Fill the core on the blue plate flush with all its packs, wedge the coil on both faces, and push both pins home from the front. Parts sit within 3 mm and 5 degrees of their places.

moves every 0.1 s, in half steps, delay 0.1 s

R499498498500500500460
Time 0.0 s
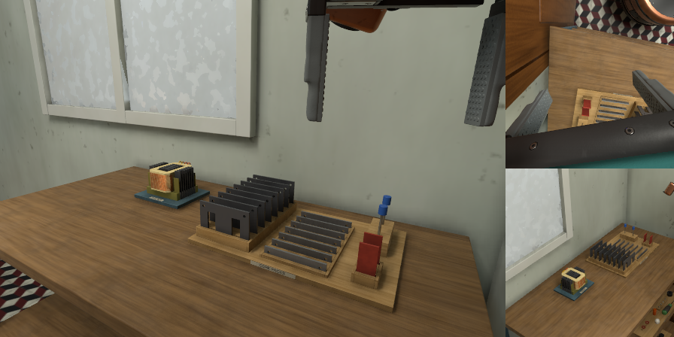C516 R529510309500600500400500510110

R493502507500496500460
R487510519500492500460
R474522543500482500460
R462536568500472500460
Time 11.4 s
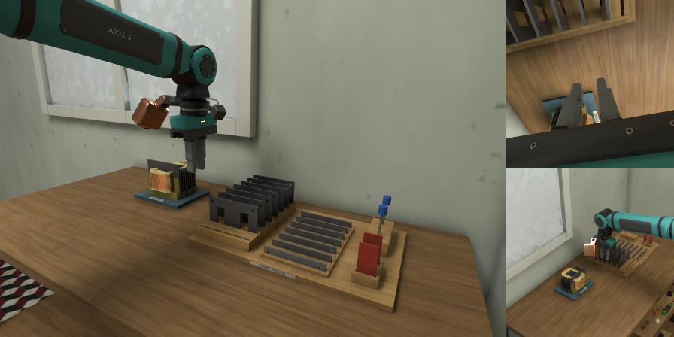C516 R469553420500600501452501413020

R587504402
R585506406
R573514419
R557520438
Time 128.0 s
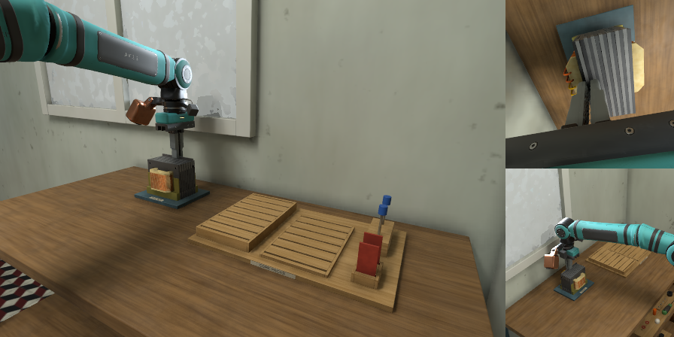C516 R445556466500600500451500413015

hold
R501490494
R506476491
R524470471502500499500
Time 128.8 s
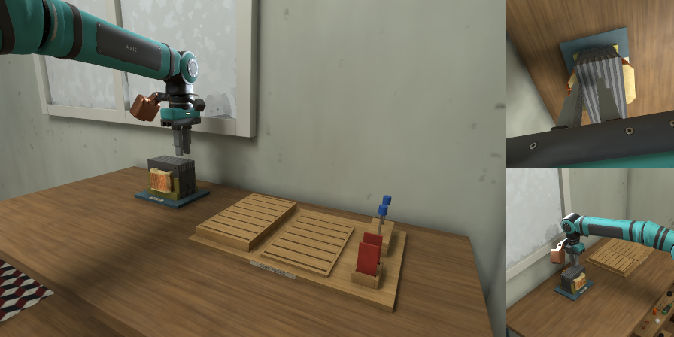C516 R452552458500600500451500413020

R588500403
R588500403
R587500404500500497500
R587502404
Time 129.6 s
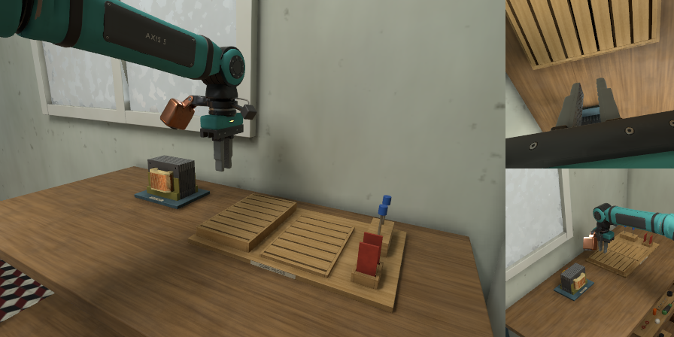C516 R485553424501600501452501413020

R588502403
R588502403
R588502403
R588502403
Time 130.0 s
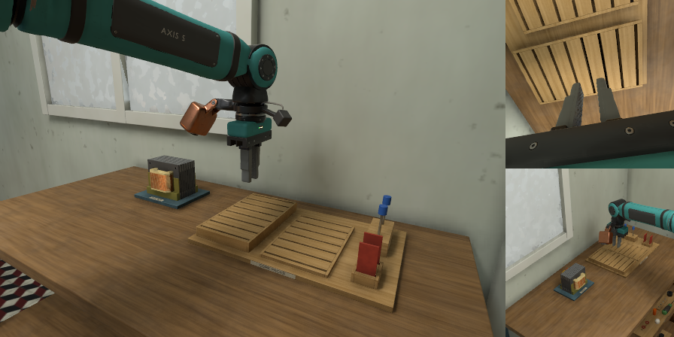C516 R501554407500600503452502413020

R588502403
R590502405
R590502405500500497500
R591502404
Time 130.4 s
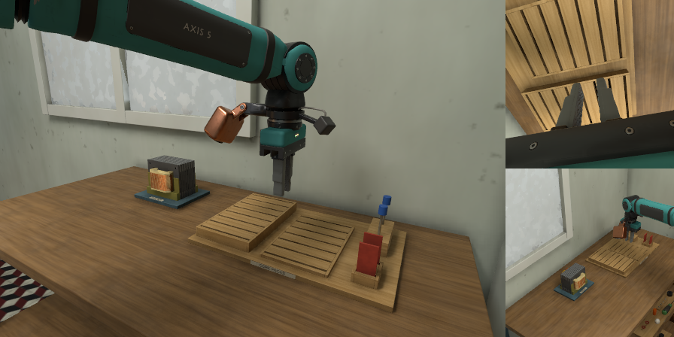C516 R518555390500600503452502412020

R590502402
R590502405
R590504405
R581508413
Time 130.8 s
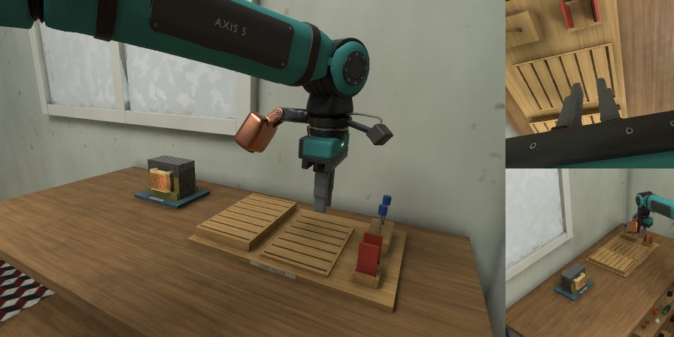C516 R534556373501600503452503412020

R566516427
R544522452
R522522475
R506514491
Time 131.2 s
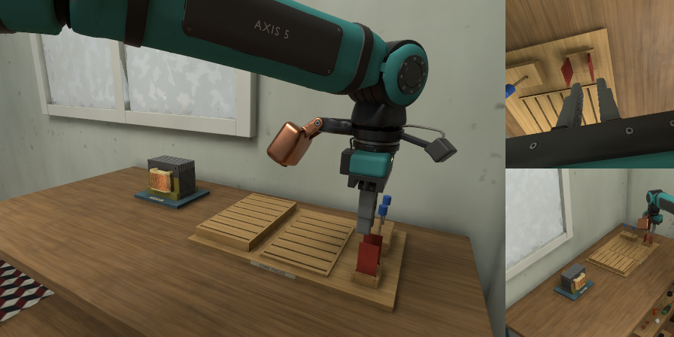C516 R547559360501600503452503412020

hold
R499500498
R499498498
hold
hold
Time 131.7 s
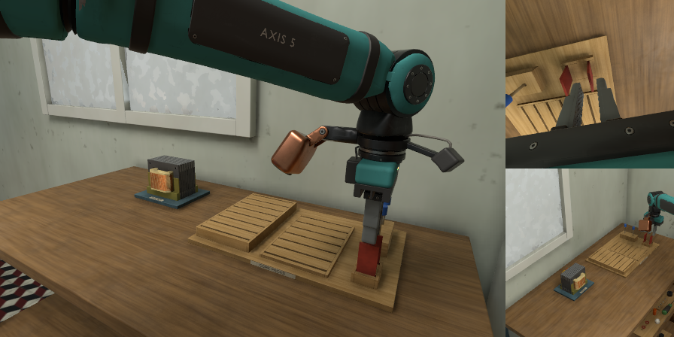C516 R548561359501600503452503412020

R498506497502502499500
R498514497503504498500
R498518497
R496516498
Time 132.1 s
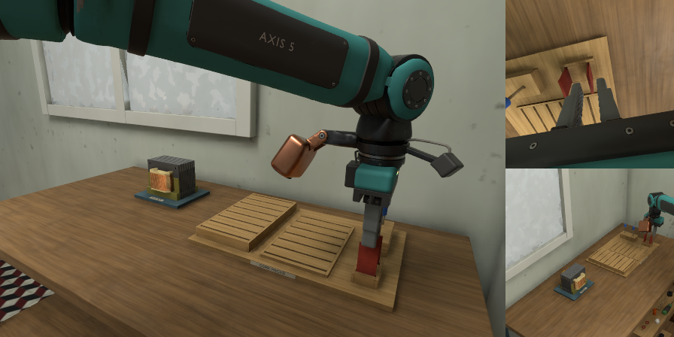C516 R548563359502600504451504413020

R497512500
hold
R499498498
hold
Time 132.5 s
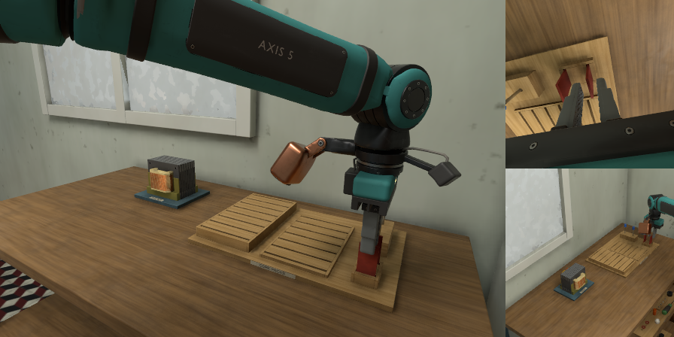C516 R548566359502600504450505413020

R498496497500500500480
hold
hold
hold
R497488500
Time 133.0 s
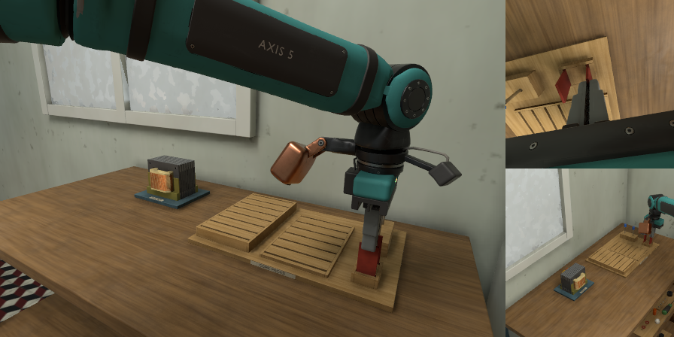C516 R548566359502600504450505413002

R497472500
R494444502
R487416509
R467408526
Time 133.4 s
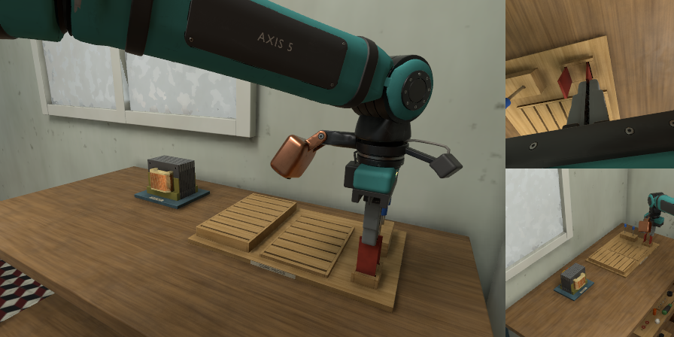C516 R548562359502600504450505413002

R440422547
R418448568
R407468576498500501500
R403476581
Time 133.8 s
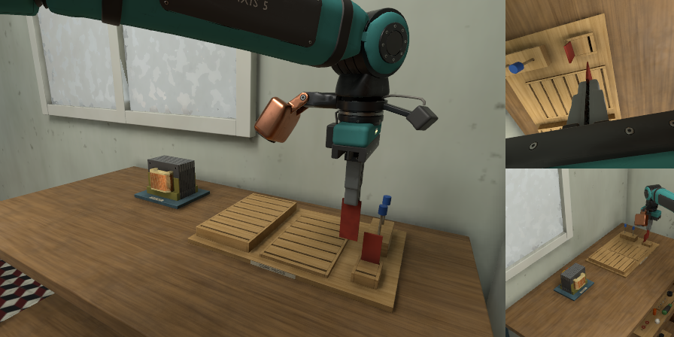C516 R539548366503600504450504413002

R403480581
R400480580
R400482580501498502500
R400482580
